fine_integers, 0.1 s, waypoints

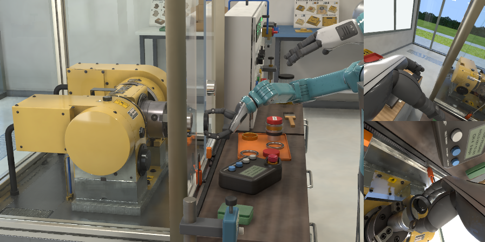R 640 -175 193, 100 -4 -1, 2 58 -82, 60, tips 15 9 124, 21 84 125, 4 85 126. L 401 333 519, 44 -67 -60, -82 -57 4, 96, tips 15 12 123, 21 -106 124, 4 -106 125. Base. Camera 628 1638 750, 5 -96 -29, -100 -5 -1
64031,-17461,19278,-7199,14653,-7731,6005,1528,934,12440,2087,8420,12545,387,8456,12554,40059,33288,51875,22005,-11277,10726,9600,1513,1192,12311,2122,-10562,12426,409,-10615,12531,0,0,0

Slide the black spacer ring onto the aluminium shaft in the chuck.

66518,-16285,19801,-5961,15069,-7751,4507,1707,3801,11945,1999,6471,12329,405,7410,12319,40069,33285,51900,21998,-11277,10734,9600,1511,1192,12311,2122,-10561,12426,409,-10614,12531,-36,43,4
